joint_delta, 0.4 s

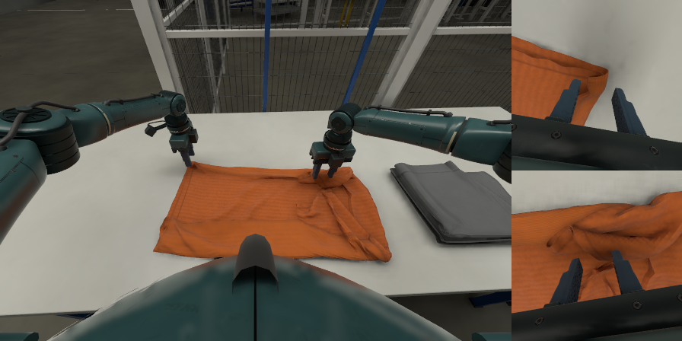R joints 82 38 -100 81 86 -73 -141, 525 -217 861, 1 1 -100, 10 -100 -1, 41. L joints 83 22 -106 47 98 -73 -64, 610 232 852, -1 1 -100, 100 4 -1, 44. Torso joints 416. Base. Head 0 48. Camera 108 0 1342, 67 0 -74, 0 -100 0

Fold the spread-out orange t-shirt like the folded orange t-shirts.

R468487496473484528491500 L470485505470490524483500 B500500500 E500500
